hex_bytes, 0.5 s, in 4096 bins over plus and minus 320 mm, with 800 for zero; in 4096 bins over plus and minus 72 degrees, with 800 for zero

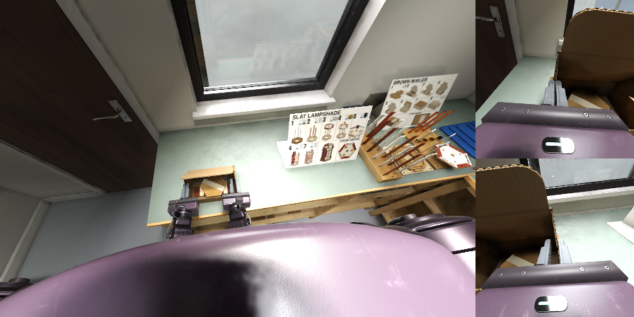R -15 662 288, -10 21 97, 99 1 10, 14. L -226 661 263, -13 22 97, 99 0 13, 2. Base. Head -8 58. Camera 787, 0 85 53, 100 0 0

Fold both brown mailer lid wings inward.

83483273588783E7BFDF87FF7FE801800800800FFF800800800800800
